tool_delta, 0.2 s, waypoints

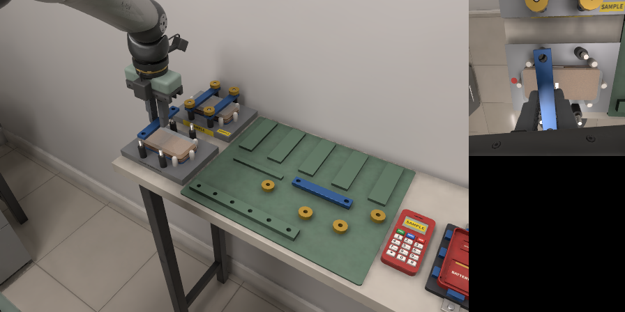R -184 497 698, -6 100 3, 86 6 -51, 19. Base. Camera 1439, -2 66 75, 100 4 0

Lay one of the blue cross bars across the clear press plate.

R498491507501501507490 B500500500
